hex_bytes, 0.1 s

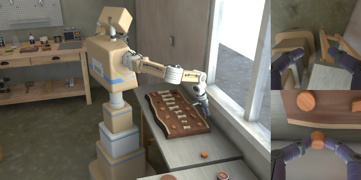R 433 903 1388, 29 95 5, -18 1 98, 17, tips 0 -14 144, 0 20 146. L -121 829 2195, 0 100 0, 89 0 47, 40, tips 0 29 146, 0 -28 146. Base. Camera 996, -2 45 89, 100 4 0

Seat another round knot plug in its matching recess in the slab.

86B9147DF7FB7FA7F8FB1800800800800800800800800800800800800AEF800800800800800800800800800
